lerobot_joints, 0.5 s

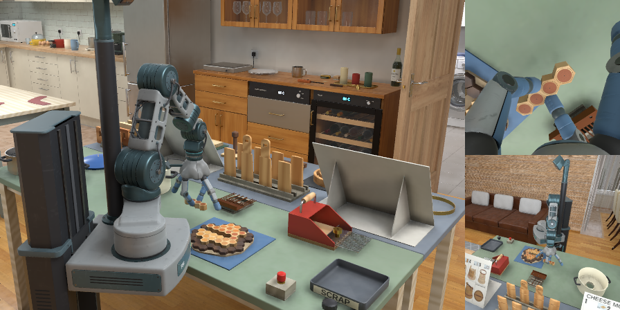R joints -103 33 17 125 0 38 18, 126 462 71, 0 1 -100, 60 80 0, 13, tips 0 -15 157, 113 0 146, 0 17 157, -114 0 146. Torso joints 542. Base. Camera 416 -1137 765, -9 95 -31, 100 10 0
{"j1.pos": -103.4, "j2.pos": 32.9, "j3.pos": 16.7, "j4.pos": 124.8, "j5.pos": -0.2, "j6.pos": 38.1, "j7.pos": 17.8, "grip.pos": 8, "thumb_x.pos": 0.0, "thumb_y.pos": -15.2, "thumb_z.pos": 157.3, "index_x.pos": 113.4, "index_y.pos": 0.0, "index_z.pos": 146.4, "middle_x.pos": 0.0, "middle_y.pos": 17.0, "middle_z.pos": 157.3, "ring_x.pos": -113.6, "ring_y.pos": 0.0, "ring_z.pos": 146.3, "t1.pos": 542.2, "forward.pos": 0.0, "left.pos": 0.0, "turn_left.pos": 0.0}

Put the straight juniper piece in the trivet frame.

{"j1.pos": -96.6, "j2.pos": 49.0, "j3.pos": 1.6, "j4.pos": 141.9, "j5.pos": -0.2, "j6.pos": 36.6, "j7.pos": -8.7, "grip.pos": 0, "thumb_x.pos": 0.0, "thumb_y.pos": -10.4, "thumb_z.pos": 155.2, "index_x.pos": 103.4, "index_y.pos": 0.0, "index_z.pos": 152.6, "middle_x.pos": 0.0, "middle_y.pos": 8.6, "middle_z.pos": 153.5, "ring_x.pos": -103.7, "ring_y.pos": 0.0, "ring_z.pos": 152.5, "t1.pos": 541.7, "forward.pos": -0.2, "left.pos": 0.0, "turn_left.pos": 0.0}
